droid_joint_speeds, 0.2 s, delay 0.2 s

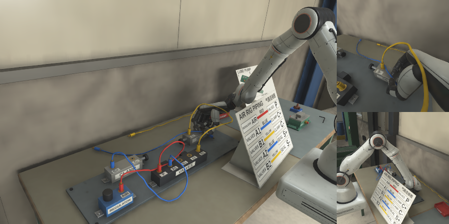R joints 19 39 110 74 47 -103, 643 4 50, -7 52 -85, 99 13 0, 3, tips 24 44 155, 27 73 157, 9 62 105, -14 57 94, -30 55 85. Torso joints 578. Base. Camera 2 839 627, 66 -63 -42, -67 -74 5

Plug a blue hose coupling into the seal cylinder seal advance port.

[0.00, 0.00, -0.01, 0.00, 0.00, 0.00, 1.00, 0.010, 0.093, -0.050, 0.017, -0.081, -0.058, 0.004, -0.005, -0.021, 0.000, 0.000, -0.015, 0.005, 0.000, -0.015, 0.000, 0.000, 0.000, 0.00]
